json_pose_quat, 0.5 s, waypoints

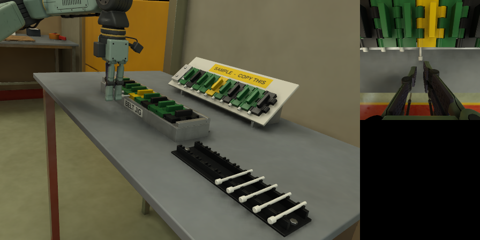R 570 -17 53, 0 1 -100, -2 -100 -1, 16. Base. Camera 243 -734 269, 59 73 -34, 80 -60 11
{"arm": {"position": [0.570, -0.017, 0.053], "rotation": [0.003, -1.000, 0.012, -0.002], "gripper": 0.016}, "base": [0.000, 0.000, 0.000]}

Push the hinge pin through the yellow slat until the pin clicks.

{"arm": {"position": [0.580, -0.006, 0.052], "rotation": [0.002, -1.000, 0.012, -0.001]}}
